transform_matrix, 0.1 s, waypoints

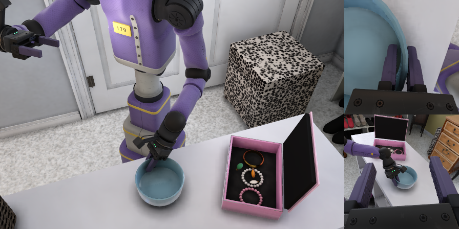R 350 -71 439, -19 98 -7, 94 20 27, 68. L 329 184 53, 52 -28 -81, -58 -81 -9, 11. Camera 799 510 904, -61 -31 -73, -45 89 -1
right matrix: -0.283 0.940 -0.191 0.350 0.013 0.203 0.979 -0.071 0.959 0.275 -0.069 0.439; gripper: 0.068
left matrix: 0.628 -0.579 0.519 0.329 -0.517 -0.810 -0.278 0.184 0.581 -0.094 -0.808 0.053; gripper: 0.011

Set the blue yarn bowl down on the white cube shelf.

right matrix: -0.284 0.939 -0.191 0.350 0.012 0.203 0.979 -0.072 0.959 0.276 -0.069 0.439
left matrix: 0.627 -0.577 0.523 0.329 -0.521 -0.810 -0.270 0.184 0.580 -0.103 -0.808 0.047; gripper: 0.000
